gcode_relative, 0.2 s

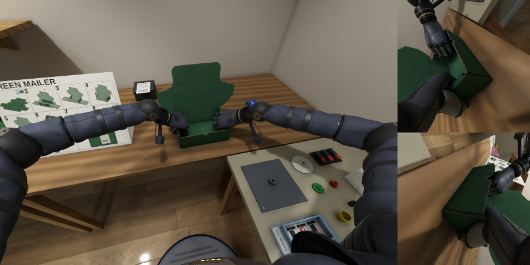R 603 -225 20, 65 -10 -75, 4 99 -9, 6, tips 16 37 124, 20 57 124, 4 59 124, -12 59 121, -27 60 109. L 596 -8 20, 36 11 -92, -10 99 8, 9, tips 17 -36 123, 20 -60 123, 4 -61 122, -13 -62 120, -28 -62 109. Base. Head -11 47. Camera 126 -13 514, 67 -13 -73, -19 -98 0

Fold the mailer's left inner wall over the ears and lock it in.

T1 G91 G1 X0.0 Y0.0 Z0.0 A0.0 B0.0 C0.0 S0.1
T2 G91 G1 X0.0 Y0.0 Z0.0 A-5.5 B-0.4 C0.0 S0.0
T2 M100 (thumb) -0.1 -3.9 -2.1
T2 M100 (index) 0.0 4.7 -0.7
T2 M100 (middle) 0.0 4.2 0.3
T2 M100 (ring) 0.0 1.2 0.0
T2 M100 (little) 0.1 3.2 -1.0
